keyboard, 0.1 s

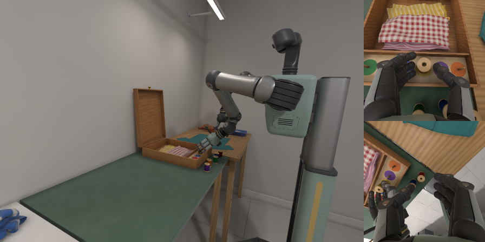R 298 277 1216, 0 100 -1, 97 1 25, 39, tips 0 -30 145, 23 28 146, 0 28 146, -23 28 146. L 151 360 1125, -63 70 33, 47 1 88, 39, tips 0 29 145, 23 -27 146, 0 -27 146, -23 -27 147. Base. Camera 437, 1 16 99, 100 -5 0

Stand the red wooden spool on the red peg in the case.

R> f3 s2 L> d3 r8 s2
